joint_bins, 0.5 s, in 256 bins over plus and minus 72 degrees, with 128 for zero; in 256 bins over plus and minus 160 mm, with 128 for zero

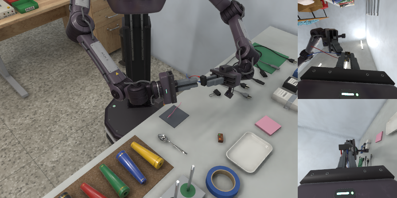R joints 69 4 -117 45 49 46 -4, 569 184 229, -7 99 12, 29 14 -95, 8. L joints 13 50 -19 83 -29 52 21, 577 229 235, 47 -86 20, 80 51 31, 17. Torso joints 764. Camera 1262 -36 850, -71 6 -70, 8 100 0

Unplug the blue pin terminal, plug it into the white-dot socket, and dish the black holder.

128 137 128 134 131 132 128 20 119 129 143 131 128 111 145 1 128
